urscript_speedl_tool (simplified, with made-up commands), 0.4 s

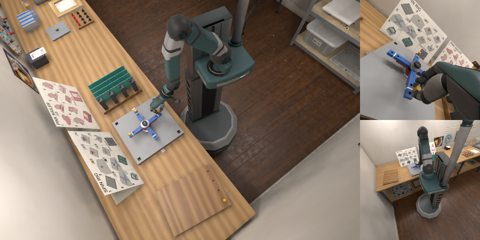R -226 1182 615, -7 100 -4, -92 -8 -39, 6, tips 15 35 124, 24 55 126, 6 57 125. Base. Camera 2100, -7 90 42, 100 8 0

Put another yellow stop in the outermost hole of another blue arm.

speedl(in_tool([0.000, -0.002, 0.021, 0.00, 0.00, 0.00]), a=5)
rq_move(255)
set_thumb([0.000, 0.000, 0.000])
set_index([0.000, 0.000, 0.000])
set_middle([0.000, 0.000, 0.000])
set_base([0.000, 0.000, 0.000])
